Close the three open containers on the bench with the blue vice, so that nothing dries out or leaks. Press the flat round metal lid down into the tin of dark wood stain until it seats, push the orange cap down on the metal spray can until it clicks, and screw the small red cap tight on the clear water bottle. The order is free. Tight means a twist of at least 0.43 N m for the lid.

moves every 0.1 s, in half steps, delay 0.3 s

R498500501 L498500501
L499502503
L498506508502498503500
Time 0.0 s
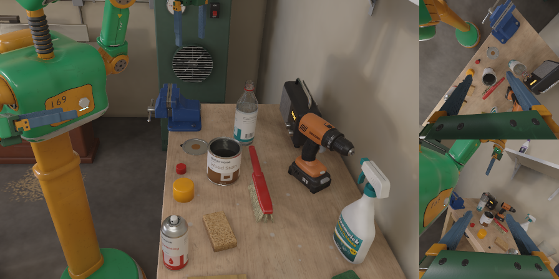C537 R426611418575514565565464433080e357647388 L490598495500600500567500574080e446560484

L497514515507496508500
L495522524512494512500
R499500503 L494530534515492517500
L490536543519492524500
L484540551524490530500
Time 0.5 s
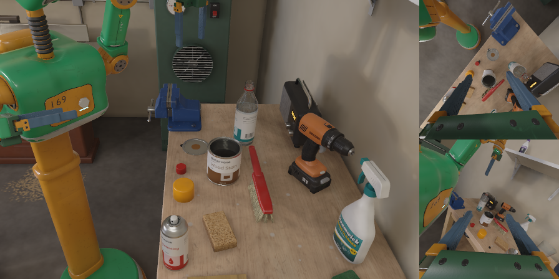C537 R426611418575514565565464433080e357647388 L490601498494600505565500576080e448561483

L475542561529488534500
L466540569534486538500
L456532575537486543500
L447520580541484550500
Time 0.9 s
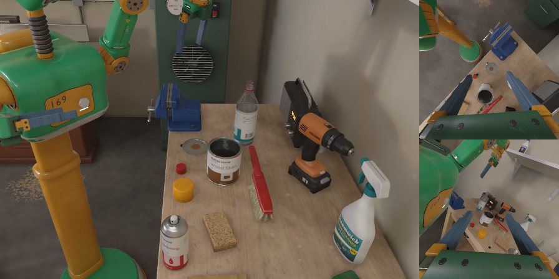C537 R426611418575514565565464433080e357647388 L487609509472594521559500581080e456565481

L437504583544484555500e560558483
L431486580547484560500
L426464571550482566500
L427438561551480572500e554582496
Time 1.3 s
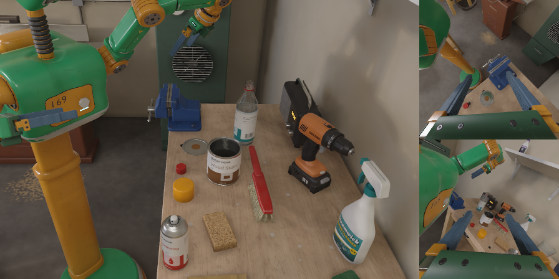C537 R426611418575514565565464433080e357647388 L478614524442572538551495586080e468575478

L434414546552478576500e549590501
L446396522552474581500e542596508
L462380499554470584500e534596519
L485370474559468581500e524596525
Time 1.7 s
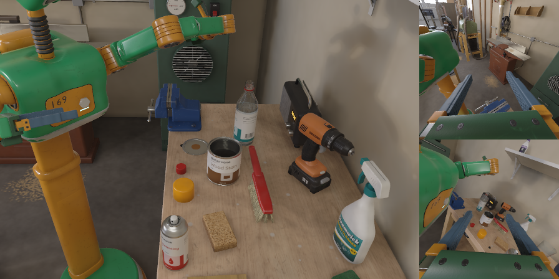C537 R426611418575514565565464433080e357647388 L461602539410508542541485590080e480592478

L506370448564466578500e517598537
L531380422566464577500e507596544
L556396398566460577500e498590548
L578422380564458574500e489582553
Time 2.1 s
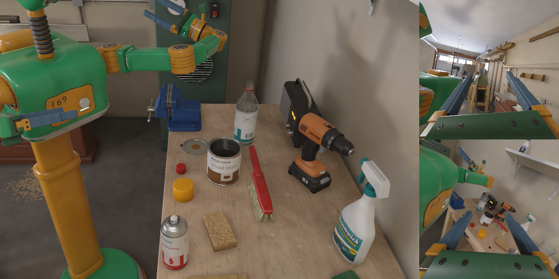C537 R426611418575514565565464433080e357647387 L457578536415448514533469589080e485612484

L594454368566454568500e483574558
L608486360568450564500e476566565
L613520364568450557500e471556568
L612554374568450548500e469542569
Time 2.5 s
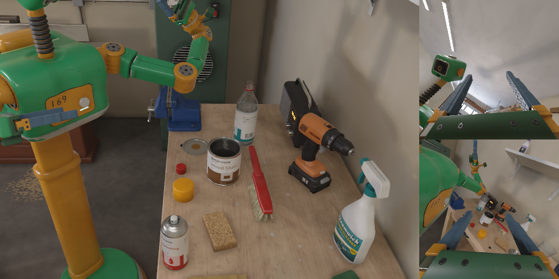C537 R426611418575514565565464433080e357647388 L471558513459419459531445577080e484630495

L605582387568452541500e466532569
L596602399569454534500e467520566
L584616414569458527500e468508563
L567626433567466519500e468500560
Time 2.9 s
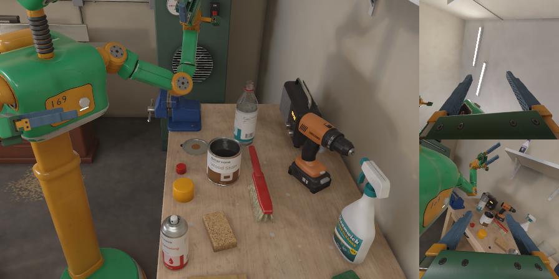C537 R426611418575514565565464433080e357647387 L495564484511446417533423555080e477640510

L555632447567470512500e471494554
L540628462563476509500e476488546
L528626472560482507500e479482543
L515620482555488503500e482482536
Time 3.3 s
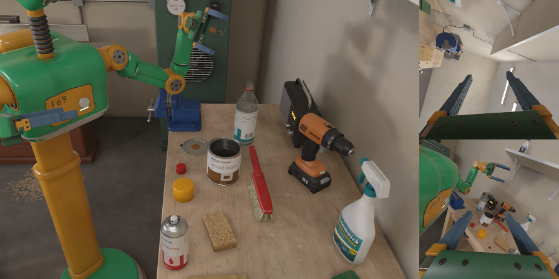C537 R426611418575514565565464433080e357647388 L512590467542496410536409521080e471641522

L505608488551494500500e486480531
L499598494547498500500e490478527
L493588500539500500500e492480521
L489576502532502500500e492482518
